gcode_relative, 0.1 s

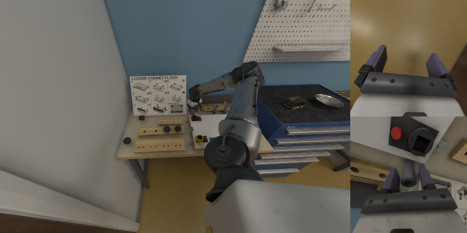R 88 -768 901, 0 -1 -100, 79 61 0, 46. L 77 361 392, -31 43 -84, 93 31 -19, 94. Base. Head -85 44. Camera 167 -82 1490, 6 -72 -69, -100 -9 0

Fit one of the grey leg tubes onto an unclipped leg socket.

T1 G91 G1 X0.0 Y0.0 Z0.0 A0.0 B0.0 C0.0 S6.4
